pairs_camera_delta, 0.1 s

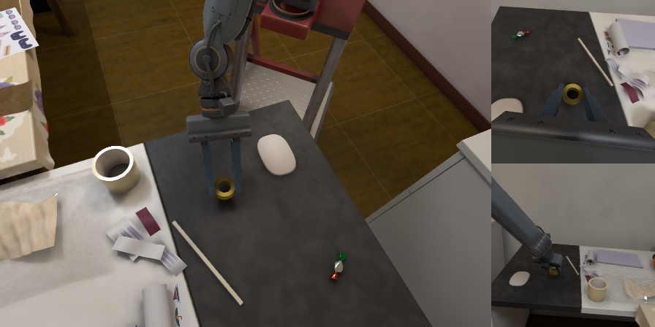R -47 54 645, 6 93 35, -98 12 -15, 47. Camera 634, 6 -48 -87

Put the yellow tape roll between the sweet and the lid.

position x=+13 y=-9 z=-20 grip=-6
